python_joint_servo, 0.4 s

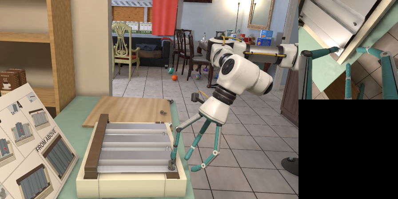R joints 99 5 -96 115 64 -84 -89, 529 206 83, 39 16 -91, -84 -33 -42, 58, tips 0 -39 200, 29 17 199, -29 17 199. Torso joints 260. Base. Camera 517 855 483, 18 -93 -32, -98 -21 4
arm.servo_j([1.725, 0.091, -1.675, 2.000, 1.119, -1.460, -1.559])
arm.gripper.move(0.058)
arm.move_thumb(0.000, -0.039, 0.200)
arm.move_index(0.029, 0.017, 0.199)
arm.move_middle(-0.029, 0.017, 0.199)
torso.move(0.260)
base.move(0.000, 0.000, 0.000)

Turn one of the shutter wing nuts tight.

arm.servo_j([1.724, 0.020, -1.671, 1.950, 1.127, -1.470, -1.543])
arm.gripper.move(0.053)
arm.move_thumb(0.000, -0.031, 0.199)
arm.move_index(0.029, 0.016, 0.199)
